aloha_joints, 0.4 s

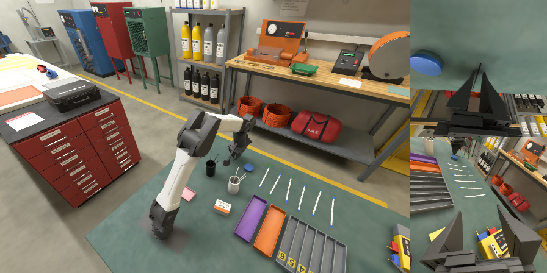R joints -54 18 126 67 20 22, 311 -364 114, 66 69 -30, 71 -43 56, 75. L joints 13 36 81 43 94 1, 514 203 14, 35 -2 -94, 20 98 6, 18. Camera -86 42 656, 67 38 -64, 49 -87 0
[0.232, 0.634, 1.414, 0.744, 1.635, 0.015, 0.23, -0.943, 0.312, 2.196, 1.166, 0.355, 0.387, 1.00]

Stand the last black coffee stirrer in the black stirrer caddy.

[0.233, 0.635, 1.414, 0.744, 1.630, 0.013, 0.14, -0.943, 0.312, 2.196, 1.166, 0.355, 0.387, 1.00]
